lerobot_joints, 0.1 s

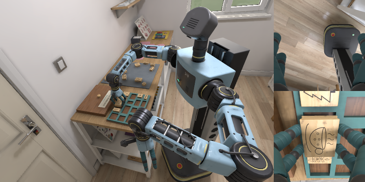R joints 94 44 -106 90 -87 77 78, 516 -212 50, 0 0 -100, -85 53 0, 49, tips 18 -32 131, 19 33 131, -19 33 131, -19 -32 131. L joints 99 68 -88 113 97 -99 135, 431 287 181, 0 0 -100, 0 -100 0, 112, tips 19 66 131, 19 -66 131, -19 -66 131, -19 66 131. Torso joints 664. Base. Camera 464 582 777, -9 -77 -64, -97 22 -12
{"right_j1.pos": 94.2, "right_j2.pos": 43.6, "right_j3.pos": -106.2, "right_j4.pos": 90.3, "right_j5.pos": -87.1, "right_j6.pos": 76.6, "right_j7.pos": 78.3, "right_grip.pos": 44, "right_thumb_x.pos": 18.4, "right_thumb_y.pos": -31.9, "right_thumb_z.pos": 130.8, "right_index_x.pos": 18.6, "right_index_y.pos": 33.1, "right_index_z.pos": 131.4, "right_middle_x.pos": -18.6, "right_middle_y.pos": 33.0, "right_middle_z.pos": 131.3, "right_ring_x.pos": -18.6, "right_ring_y.pos": -32.1, "right_ring_z.pos": 131.0, "left_j1.pos": 99.0, "left_j2.pos": 68.1, "left_j3.pos": -87.6, "left_j4.pos": 112.7, "left_j5.pos": 97.3, "left_j6.pos": -98.5, "left_j7.pos": 135.2, "left_grip.pos": 100, "left_thumb_x.pos": 18.6, "left_thumb_y.pos": 66.1, "left_thumb_z.pos": 131.0, "left_index_x.pos": 18.6, "left_index_y.pos": -66.1, "left_index_z.pos": 131.0, "left_middle_x.pos": -18.6, "left_middle_y.pos": -66.1, "left_middle_z.pos": 131.0, "left_ring_x.pos": -18.6, "left_ring_y.pos": 66.1, "left_ring_z.pos": 131.0, "t1.pos": 663.8, "forward.pos": 0.0, "left.pos": 0.0, "turn_left.pos": 0.0}

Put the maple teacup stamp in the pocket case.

{"right_j1.pos": 93.0, "right_j2.pos": 43.4, "right_j3.pos": -106.6, "right_j4.pos": 89.9, "right_j5.pos": -88.0, "right_j6.pos": 75.3, "right_j7.pos": 78.2, "right_grip.pos": 31, "right_thumb_x.pos": 18.3, "right_thumb_y.pos": -22.6, "right_thumb_z.pos": 129.1, "right_index_x.pos": 18.6, "right_index_y.pos": 17.6, "right_index_z.pos": 128.5, "right_middle_x.pos": -18.6, "right_middle_y.pos": 17.7, "right_middle_z.pos": 128.3, "right_ring_x.pos": -18.6, "right_ring_y.pos": -17.7, "right_ring_z.pos": 128.2, "left_j1.pos": 99.0, "left_j2.pos": 68.1, "left_j3.pos": -87.6, "left_j4.pos": 112.7, "left_j5.pos": 97.3, "left_j6.pos": -98.5, "left_j7.pos": 135.2, "left_grip.pos": 100, "left_thumb_x.pos": 18.6, "left_thumb_y.pos": 66.1, "left_thumb_z.pos": 131.0, "left_index_x.pos": 18.6, "left_index_y.pos": -66.1, "left_index_z.pos": 131.0, "left_middle_x.pos": -18.6, "left_middle_y.pos": -66.1, "left_middle_z.pos": 131.0, "left_ring_x.pos": -18.6, "left_ring_y.pos": 66.1, "left_ring_z.pos": 131.0, "t1.pos": 663.8, "forward.pos": 0.0, "left.pos": -0.1, "turn_left.pos": 0.0}
